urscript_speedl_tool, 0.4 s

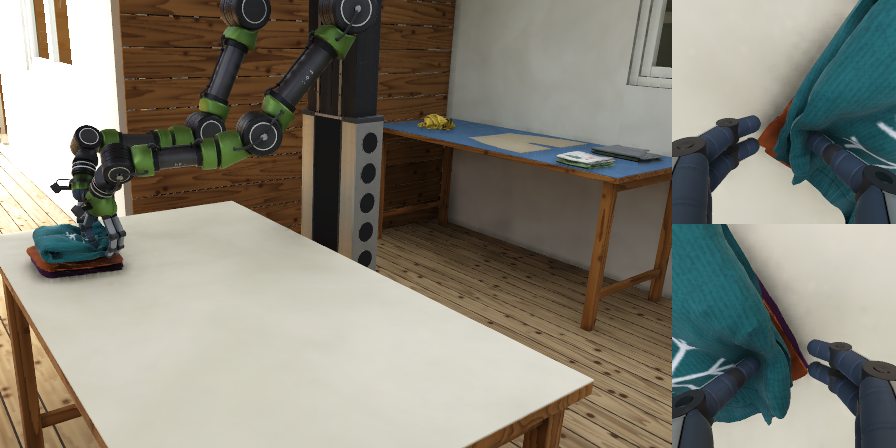R -658 542 1627, 0 100 0, -15 0 99, 44, tips 0 -31 145, 12 30 147, -12 30 147. L -565 544 1486, 0 100 0, -88 0 48, 44, tips 0 31 145, 12 -30 147, -12 -30 146. Base. Camera 609, 1 30 95, 100 -3 0

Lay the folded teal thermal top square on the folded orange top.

speedl(in_tool([0.002, 0.021, -0.010, 0.00, 0.00, 0.00]), a=5) # right
rq_move(167) # right
set_thumb([0.000, 0.000, 0.000]) # right
set_index([0.000, 0.000, 0.000]) # right
set_middle([0.000, 0.000, 0.000]) # right
speedl(in_tool([0.007, -0.021, -0.010, 0.00, 0.00, 0.00]), a=5) # left
rq_move(167) # left
set_thumb([0.000, 0.000, 0.000]) # left
set_index([0.000, 0.000, 0.000]) # left
set_middle([0.000, 0.000, 0.000]) # left
set_base([0.000, 0.000, 0.000])
